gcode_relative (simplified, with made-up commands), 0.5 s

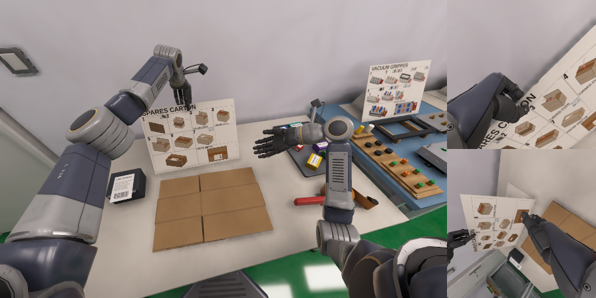R 523 -136 1033, 18 98 4, 38 -4 -92, 30, tips 56 104 74, 27 144 97, 5 153 102, -18 145 98, -40 122 85. L 739 119 1014, -15 0 -99, -99 1 15, 2, tips 16 -37 124, 20 -55 126, 5 -53 124, -12 -51 122, -28 -51 109. Base. Head -3 47. Camera 114 -5 1404, 68 -4 -73, -5 -100 0

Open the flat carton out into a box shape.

T1 G91 G1 X0.0 Y0.0 Z0.0 A0.0 B0.0 C0.0 S29.4
T2 G91 G1 X-0.3 Y-0.4 Z-0.1 A0.0 B0.0 C0.0 S53.5
T2 M100 (thumb) -1.1 26.9 0.3
T2 M100 (index) -0.4 -26.5 0.2
T2 M100 (middle) 0.0 -23.9 1.1
T2 M100 (ring) 0.0 -31.3 0.1
T2 M100 (little) -0.5 -33.4 0.3
